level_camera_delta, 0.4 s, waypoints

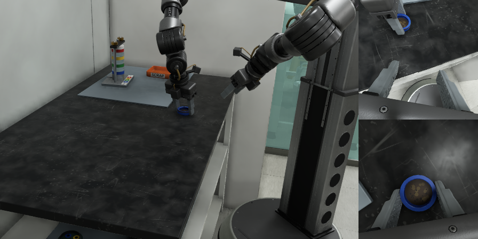R 43 550 1379, 18 95 26, 81 0 -58, 53. L 201 453 1316, -46 76 45, 70 0 72, 62. Base. Camera 1348, 2 39 92, 100 -4 0

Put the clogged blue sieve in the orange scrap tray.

R500498500500500500493 L500499501 B500500500
